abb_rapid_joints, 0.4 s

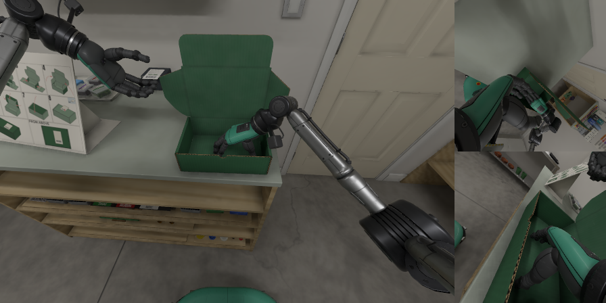R joints 49 22 -38 92 68 -82 -40, 504 -23 875, 2 3 -100, 14 99 3, 96, tips 15 -12 122, 21 104 125, 4 107 125, -13 107 122, -28 104 102. L joints 74 45 -34 71 103 -95 103, 588 206 1112, -3 -99 -12, -26 -11 96, 57, tips 15 -11 124, 21 -83 125, 4 -83 125, -12 -84 121, -27 -86 109. Torso joints 240. Base. Head 0 39. Camera 137 -1 1292, 69 1 -73, 1 -100 0
T_ROB_R: MoveAbsJ [48.7,22.0,-38.0,92.0,67.6,-82.0,-40.4], vmax, fine, tool0;
T_ROB_R: g_MoveTo 96.0;
T_ROB_R: Set_thumb [15.4,-11.7,122.3];
T_ROB_R: Set_index [21.1,104.2,124.7];
T_ROB_R: Set_middle [4.2,107.0,125.2];
T_ROB_R: Set_ring [-12.9,106.8,121.6];
T_ROB_R: Set_little [-27.9,104.4,102.2];
T_ROB_L: MoveAbsJ [73.5,44.7,-34.5,70.7,102.6,-95.3,103.4], vmax, fine, tool0;
T_ROB_L: g_MoveTo 56.9;
T_ROB_L: Set_thumb [15.2,-10.8,124.2];
T_ROB_L: Set_index [21.1,-82.8,125.3];
T_ROB_L: Set_middle [4.2,-82.8,125.2];
T_ROB_L: Set_ring [-12.2,-83.6,121.5];
T_ROB_L: Set_little [-27.4,-85.8,109.2];
Set_torso [239.9];
Set_base [0.0,0.0,0.0];
Set_head [0.4,39.3];

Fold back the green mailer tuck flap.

T_ROB_R: MoveAbsJ [48.9,21.2,-39.6,89.9,66.2,-82.3,-40.2], vmax, fine, tool0;
T_ROB_R: Set_thumb [15.5,-7.6,123.0];
T_ROB_R: Set_index [21.1,105.4,124.5];
T_ROB_R: Set_middle [2.3,107.0,127.1];
T_ROB_R: Set_ring [-12.8,106.8,121.7];
T_ROB_R: Set_little [-27.9,104.6,102.3];
T_ROB_L: MoveAbsJ [83.2,36.2,-39.0,55.7,103.1,-104.8,123.6], vmax, fine, tool0;
T_ROB_L: g_MoveTo 57.1;
T_ROB_L: Set_thumb [15.4,-10.5,124.2];
T_ROB_L: Set_middle [4.2,-82.6,125.2];
T_ROB_L: Set_ring [-12.3,-84.0,121.4];
T_ROB_L: Set_little [-27.5,-85.8,109.3];
Set_torso [239.1];
